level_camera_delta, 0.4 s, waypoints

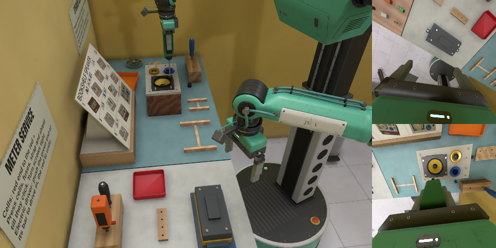R -85 629 1265, 0 100 -1, -18 1 98, 42. L 141 629 576, 0 100 0, -46 0 89, 110. Base. Camera 963, -1 65 76, 100 1 0

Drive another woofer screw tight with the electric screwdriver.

R505519454500500500490 L500501499500500500500 B500500500
